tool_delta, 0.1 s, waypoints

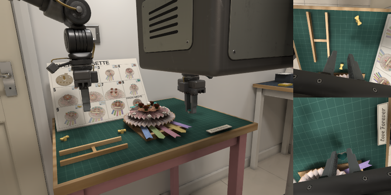R 166 220 708, 1 100 0, 46 0 -89, 23. L -205 156 587, 0 100 0, -27 0 96, 26. Base. Camera 279, -1 22 97, 100 5 0

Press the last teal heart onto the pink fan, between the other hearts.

R496468487500500474491 L499501500500500500500 B501500500
